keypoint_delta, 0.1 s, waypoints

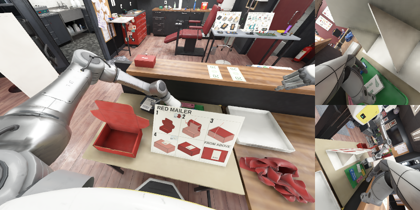R 570 303 371, -10 91 41, -99 -6 -11, 22, tips 14 24 134, 16 78 135, 7 47 81, -11 43 72. L 112 581 441, 10 98 18, -90 1 44, 44, tips 12 -9 134, 16 -92 135, 6 -47 81, -10 -44 71. Base. Head 10 48. Camera 660, 0 75 67, 100 0 0

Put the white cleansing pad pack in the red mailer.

R501500501504501499495500498t500500500i500500500m500500500r500500500 L523525520498501503506500499t500500500i500500500m500500500r500500500 B500500500 E497500
